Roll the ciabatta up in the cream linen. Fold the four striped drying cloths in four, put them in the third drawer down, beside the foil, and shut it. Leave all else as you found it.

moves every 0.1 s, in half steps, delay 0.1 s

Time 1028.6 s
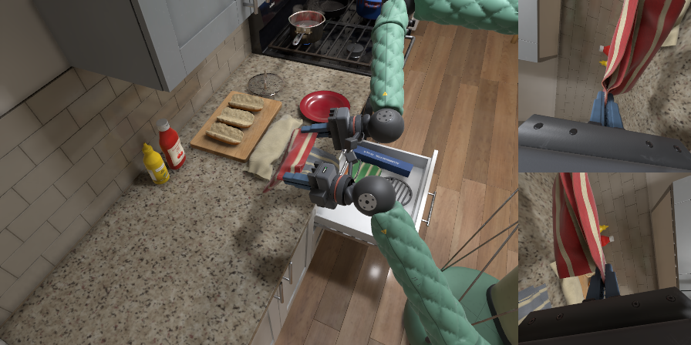C549 R513658425407526525476403508005e601616527 L499658383416525549524597491004e608705266

R503496497503500499500 L503500497503500499500
R501496496
hold
hold
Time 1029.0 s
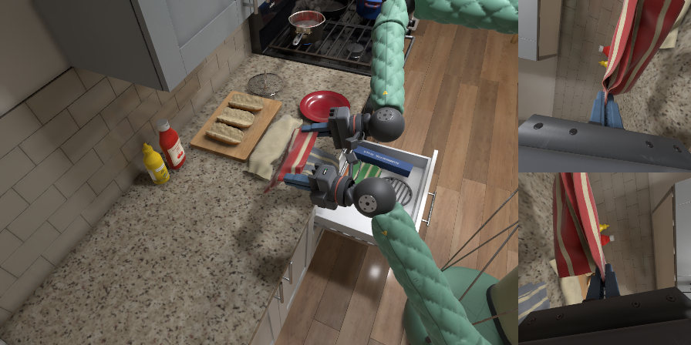C549 R513658425407526525475403507005e601616527 L499658383417525549525597492004e609706266

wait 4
R502496494
hold
hold
hold
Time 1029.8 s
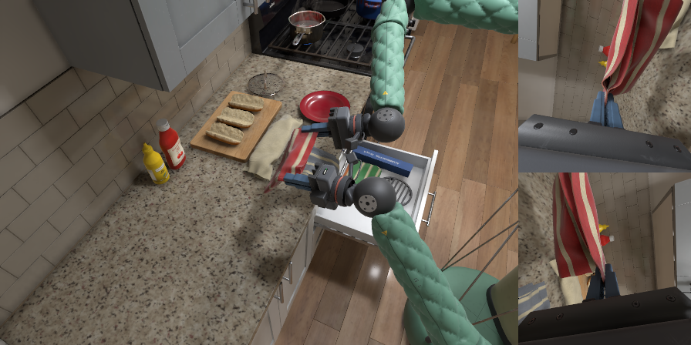C549 R513658424407526525475403507005e601616527 L499658383417525549525597492004e609706266

hold
B499498498
B496491491
B491482482
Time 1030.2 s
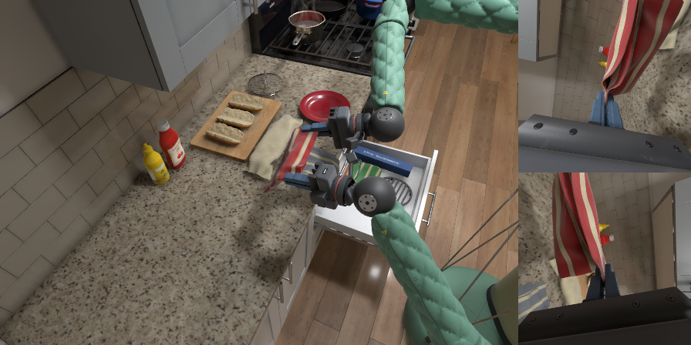C549 R514658427407526527475403507005e604616530 L499658386417525550525597492004e608706269

B487473472
L509494511 B482465463
B479459457
B476454451
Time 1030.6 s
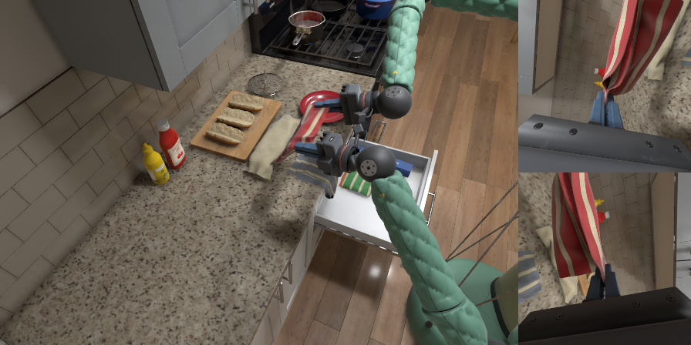C549 R530658462411526536476403510005e631616554 L512658422423525559523597489004e607706294

B474451448
B473449447
B473449446
B474450447
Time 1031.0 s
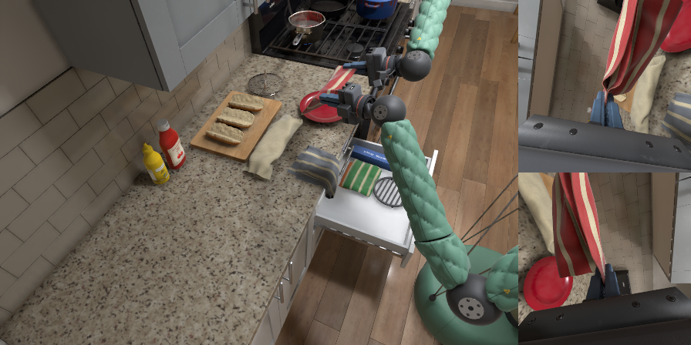C549 R566658515418526552478403514005e675616584 L541658479435525571521597485004e611706331

B477455452
B480460458
B483468465
B487476474
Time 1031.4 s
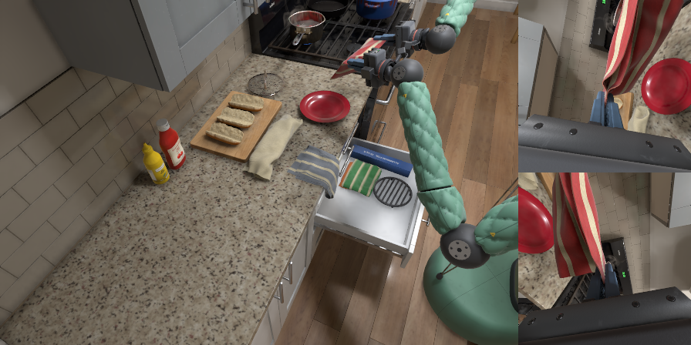C549 R593658544424526560480403517005e713616602 L564658511443526578519597482004e618706359

B492484484
B497493493
hold
hold
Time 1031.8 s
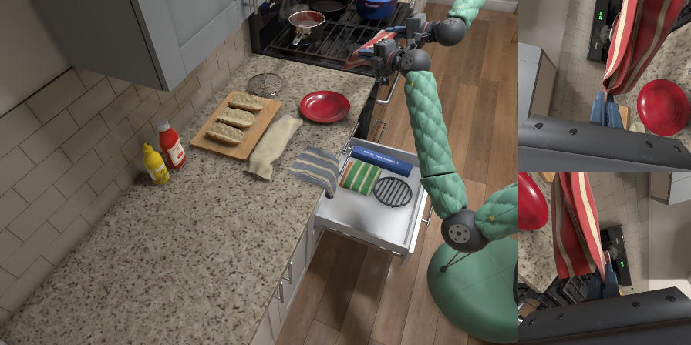C549 R599658550426526563480403517005e722616606 L569658518445526580519597482004e619705366

hold
hold
hold
hold
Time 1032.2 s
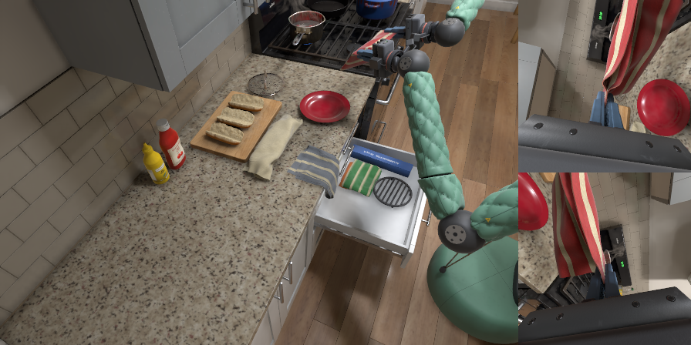C549 R600658550426526563480403517005e724616606 L570658519445525580519597482004e620706367

hold
hold
R499498496 L499498496
hold
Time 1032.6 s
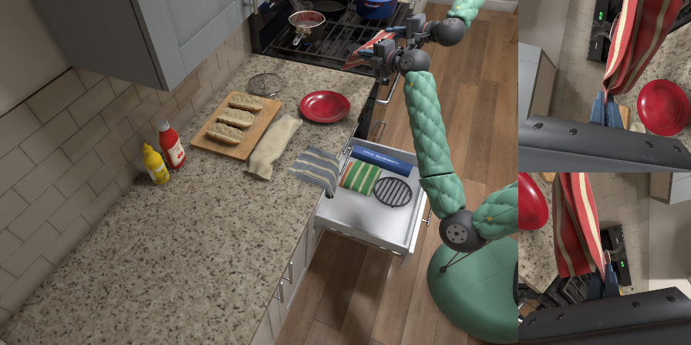C549 R599658550426526563480403517005e723616606 L569658518445525580519597482004e620706366

hold
hold
R507504490500498500500 L511504487500498500500
R513512479499496497500 L519514473499494497500
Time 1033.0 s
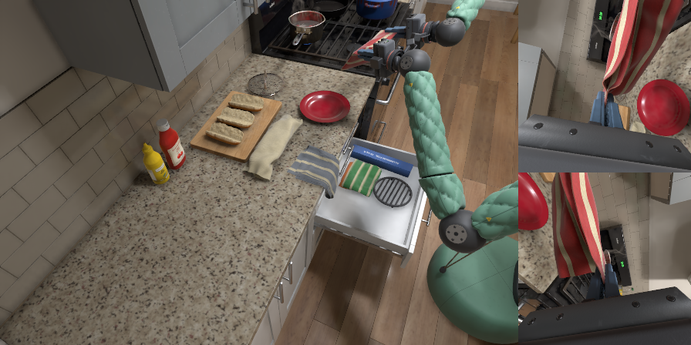C549 R600659550426526562480404517005e724616606 L570659518445526579519597482004e620706366

R521524467499494497500 L530526459499490497500
R528536459497492497500 L539536450497488497500
R531546455497490495500e499526496 L541546444495486496500
R529552457497488495500e499524496 L543550444495484496500
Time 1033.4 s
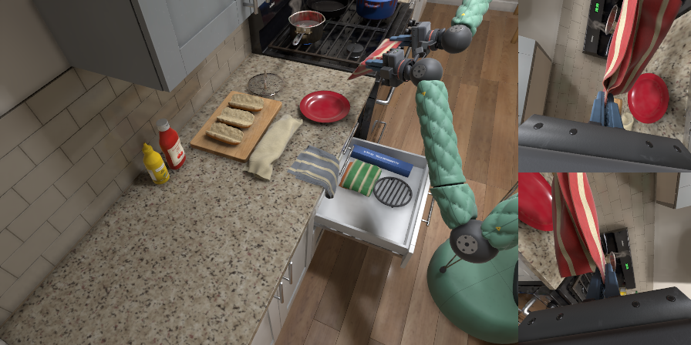C549 R605666542423529557477404518005e724621606 L578667508439529574523595481004e630713359

R525556462496488494500e500526494 L539554451497484497500
R521556467496490494500e501526496 L531556462497486497500
R516558476497492497500e501526496 L524560470497488497500
R512564483499492497500e502530494 L521564475499488497500
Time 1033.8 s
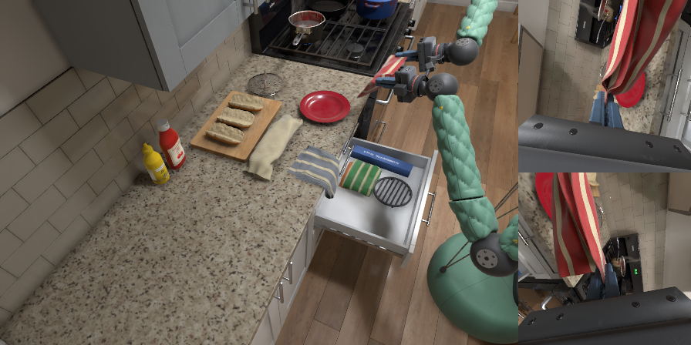C549 R610679536420533550472406519005e725626605 L585680499432533566527594481004e644720353

R511564487500494500500e500530494 L517564480
R511568487500496500500 L518570485500494500500
R508570488502496501500 L515572486
R509576490502496501500e497540489 L515574486501496503500
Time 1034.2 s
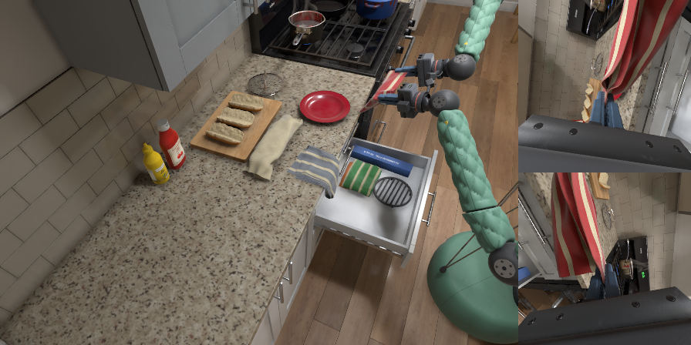C549 R612695533418533547472406518005e726634603 L589695496429533563528594482004e656725348

R509578492502496501500e495536488 L513578487501496503500
R507580492500496500500e494540486 L514580490502496501500
R507580492500496500500e494540486 L512580489500496500500
R506582494502496501500e493542483 L509582490500496500500
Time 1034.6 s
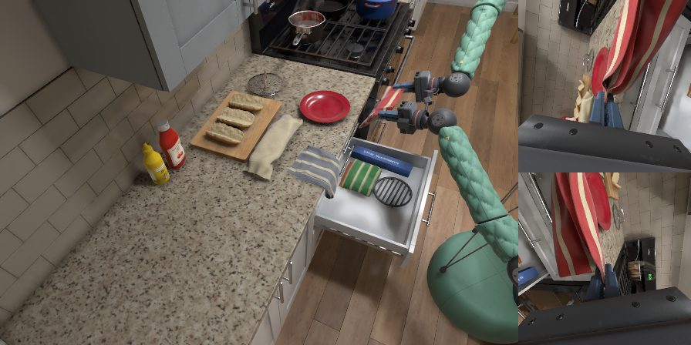C549 R614715532417532545472405516005e725643600 L591716494427532560528595484004e668728344

R504580493502496501500e491540482 L507582492502496501500
R502580494502496501500e489538482 L504580493501496503500
R502578494501496503500e488540479 L502578494501496503500
R501578496501496504500e487544475 L500580494501498503500
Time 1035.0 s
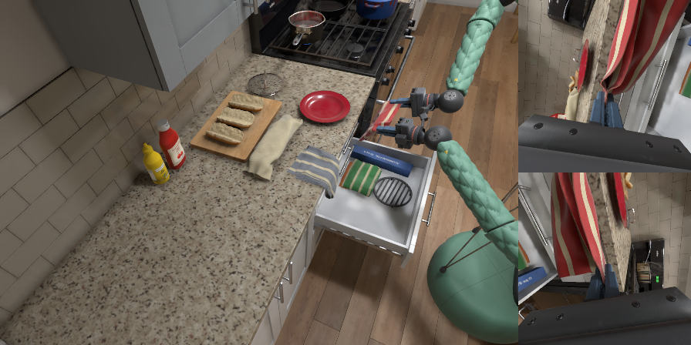C549 R614731531415530543473405515005e724652596 L592732493425530559527595485004e679731344

R501574498503498505500e487544475 L499574496503500505500
R499574497504500506500e486546472 L499576496504500506500
R499574497504500506500e484548470 L497574497504498506500
R497576497504500506500e483548467 L498574499504498508500
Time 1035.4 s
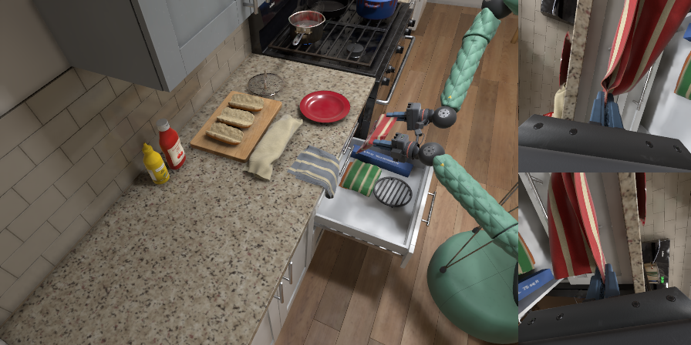C549 R613749531413526543477403512005e721662591 L591749493424526559523597488004e690733347

R496574499504500506500e482548465 L496574499504500508500
R496574499504500506500e482548463 L496576499504500506500e569510560
R496570501503500505500e484546463 L494570500504500506500e575510574
R496566501503500505500e484542463 L496564501504498506500e579506588
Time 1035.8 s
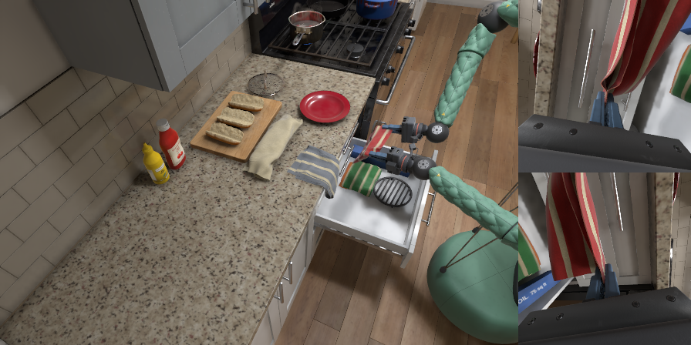C549 R612765532412520544482402510005e718672583 L590765493423520560518598490004e705735358

R497552501503500505500e487534469 L496552501503498505500
R496532499e488524477 L498536499e526500548
R499516497502500501500 L498516499e495502515
Le488502505
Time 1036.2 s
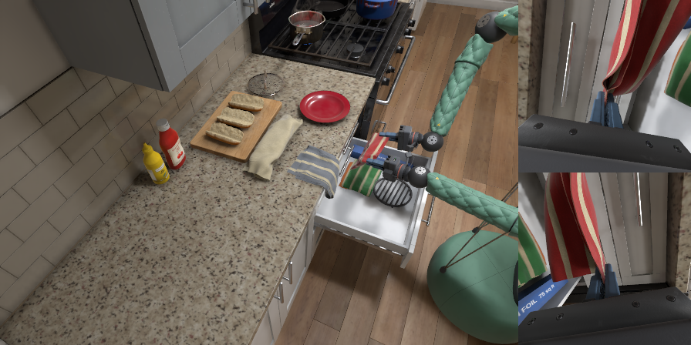C549 R611774532412518544485402509005e717678579 L590774494422518560516598492004e714736369

hold
hold
L501496498
hold
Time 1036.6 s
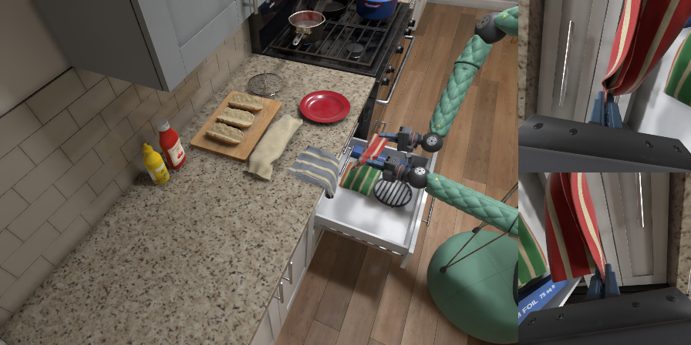C549 R611774532412518544484402508005e717677579 L589774494422518560516598491004e714736368

hold
L499496497502502501500
hold
R500496500
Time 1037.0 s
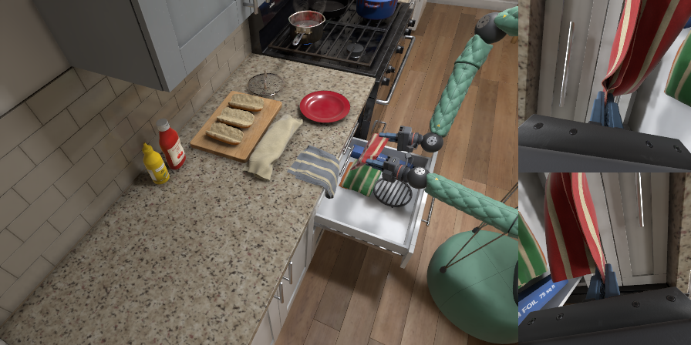C549 R611774532412518544484402508005e717677579 L589774494422517561515598492004e713736368

hold
hold
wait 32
R501498498 L501498498
R500504500 L501504498
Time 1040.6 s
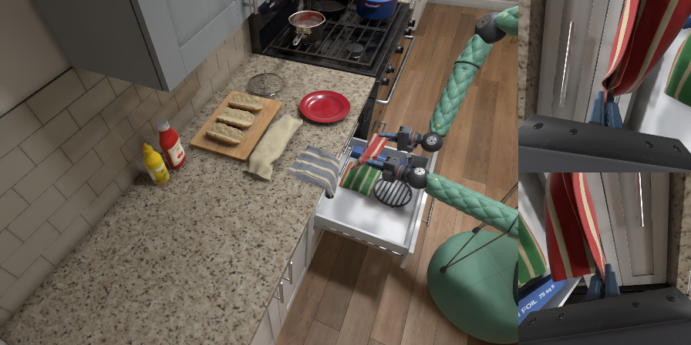C549 R611774532412518544484402508005e717677579 L589774494422517561515598492004e713736368

R500510500501500503500 L500510500501498503500
R497518501503500503500 L497518503
R495526503503498503500 L494526504501498503500
R492530506503498503500 L492530506503500503500
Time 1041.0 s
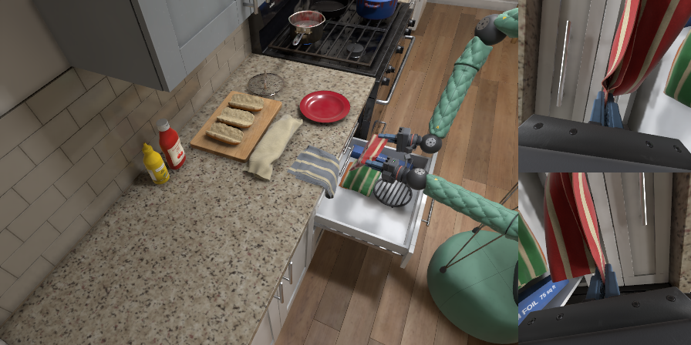C549 R610778533412516544486401507005e716680576 L589778494421516560514599492004e706736366

R489530507503500503500e485518476 L490530505503500505500
R487528506501500504500e483518476 L490530505
R487526508501498504500e486518477 L489528507501498503500
R489526509503498503500e486518477 L489526509503498505500
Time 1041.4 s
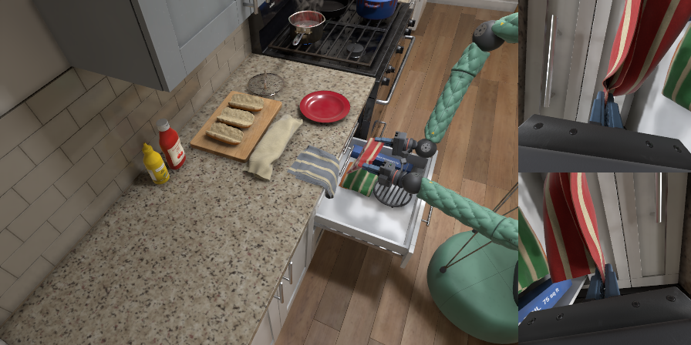C549 R608785535411513543489401506005e714684572 L586785496421513560512599494004e694735364

R487524508503500503500e485520474 L489524509
R484522510503500505500e485520474 L485522508503498503500
R484522512504498506500e484518472 L485522508503498505500
R480520510504496506500 L482520509502498507500
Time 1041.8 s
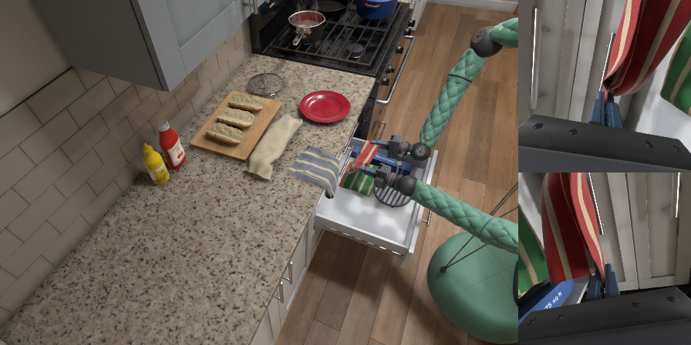C549 R604791538410509543492400504005e711688567 L583791499419509559508600496004e685734367

R477520512503496505500 L482520511503496505500
R477518514503496505500 L482518511503496505500
R477512514503498505500 L480512510503496505500
R474508515503498505500 L479510512503496505500
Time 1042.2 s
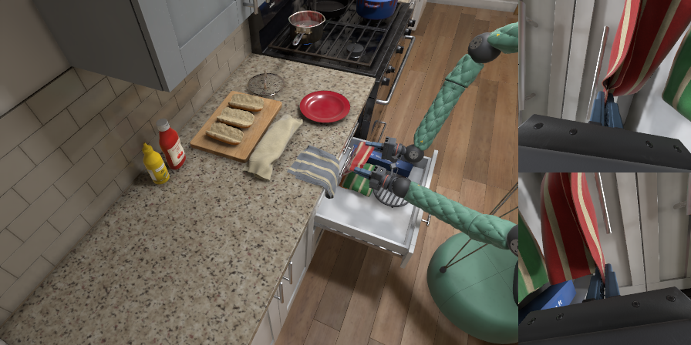C549 R599796541409504540496400502005e708691562 L579796501418505557504600497004e678733373

R472506514503496505500 L477506514503496505500
R472504514503496503500 L477504512503496503500
R474502515503496503500e476506476 L477500512501496503500
R478498510e478504478 L483498507501498503500
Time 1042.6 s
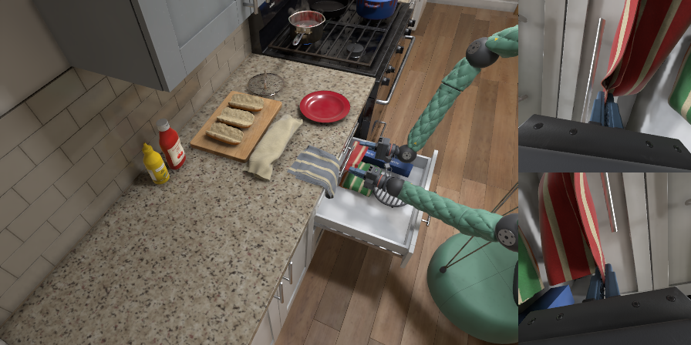C549 R593798545408501538499400500005e705692558 L574798504416501554501600499004e672732380

R486496506e485504482 L488498505501498503500
R495496503e492506487
Re495506490 L500496500
hold
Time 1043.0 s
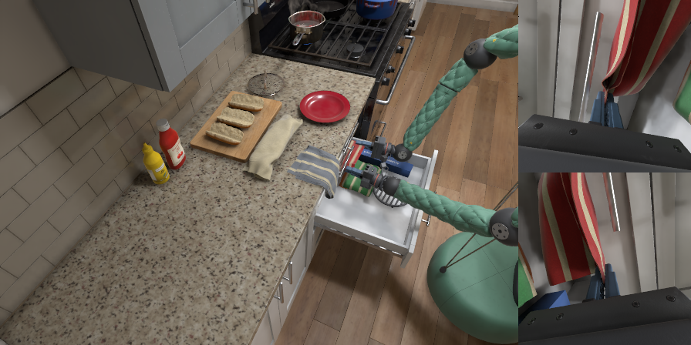C549 R590798546407500537500400500005e703692557 L572798505415500553500600499004e671731382

hold
R501496498501500503500
hold
hold
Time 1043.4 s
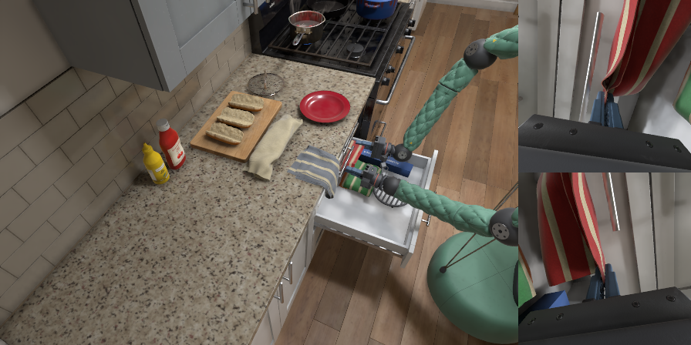C549 R590798546407499537501400500005e703692556 L572798506415500553500600500004e671731382

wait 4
L502496501
hold
hold
hold
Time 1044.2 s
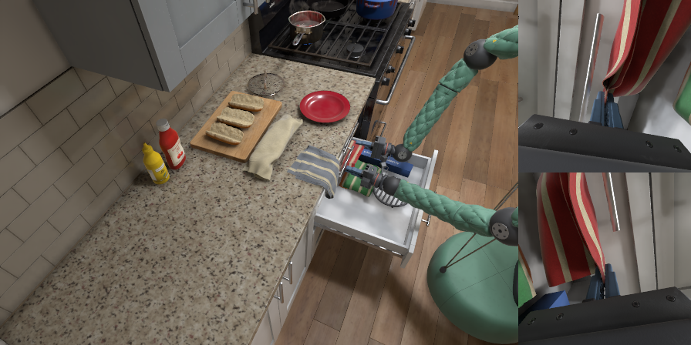C549 R590798546407499537501400500005e703692556 L572798506415500553500600500004e671731383

L501496498
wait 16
R501502498500500500500 L501502498
R501510498 L501508498
R501516496499498497500 L499514497
R501518496 L499520496501500498500
R503516497499500496500 L503518497499502496500
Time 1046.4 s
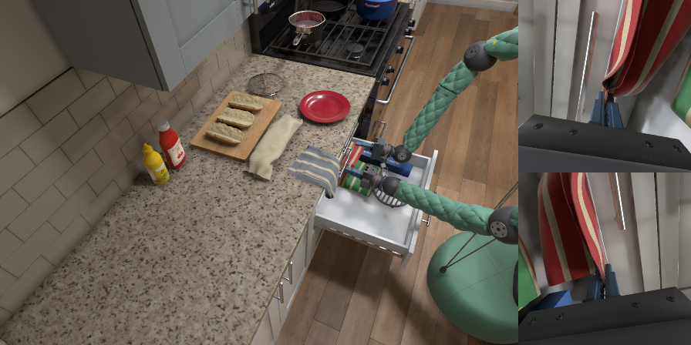C549 R590801546407501536499400501005e703694554 L572801506415500553500600500004e669730385

R506512496497500495500 L506514496497502495500
R511508493498502493500 L509508492498500493500
R518504489499502491500 L516506488499500491500
R524504485497502491500 L523504486497502491500e525508487
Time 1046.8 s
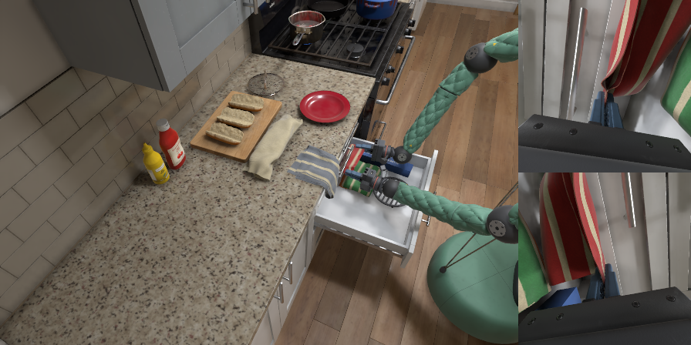C549 R592805545407506537495400502005e704694555 L573804505416505554505600498004e672731383

R528504486497500491500 L524502485496502492500
R526504485497500491500e505494512 L525504487497502491500
R525504487495502490500e503492509 L521504486497502491500
R521504486495502490500 L521506488495502490500
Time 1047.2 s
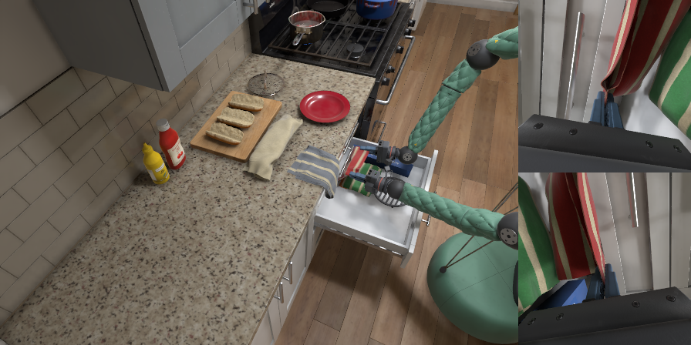C549 R597806542408514537487401506005e707693559 L578806502418513555512599495004e679733378

R521506488495502488500 L518506489495502488500
R521508488495502488500 L520510490495502488500
R519506487495500488500 L516506488495500488500
R518506489494500487500 L516508488494500487500
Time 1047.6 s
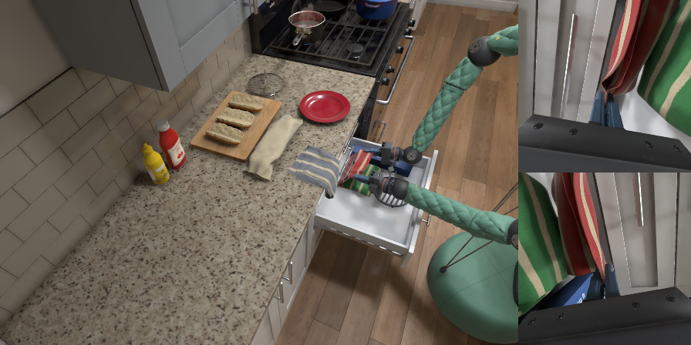C549 R602808539411523538479403510005e709692562 L582808500420522556520597490004e686734376

R519506487494502487500 L516508490494502487500
R520508490495502488500 L520510492495502488500
R521510488495502488500 L518510489495502488500
R518510489494502487500e497496503 L518512489494502487500
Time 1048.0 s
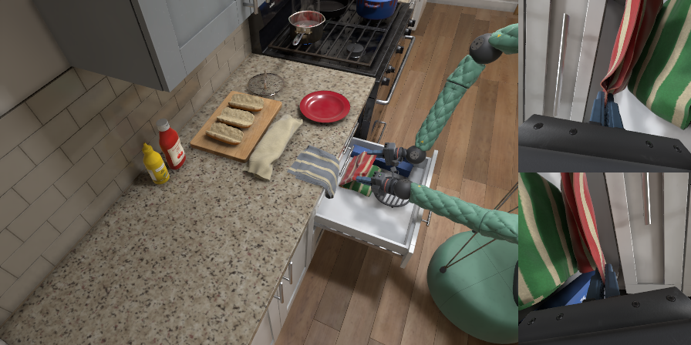C549 R606810537414533538470406514005e711691564 L586811498423532555529595486004e697735378

R519510487494502487500e495496503 L516510490494502487500e551500537
R518510489494502487500 L516512488494500487500e533500523
R521514488494502486500 L514512488495500488500e512500508
R521514488495502488500 L515512492495502488500e479500481
